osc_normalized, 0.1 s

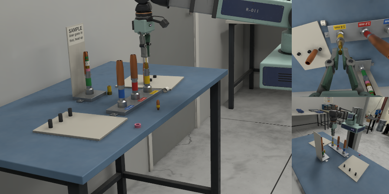R 604 166 1011, 0 0 -100, 10 99 0, 8. Camera -205 1782 1388, 43 -85 -29, -90 -44 -5

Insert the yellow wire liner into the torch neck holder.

[0.000, 0.000, -0.032, 0.000, 0.000, 0.000, 1.00]
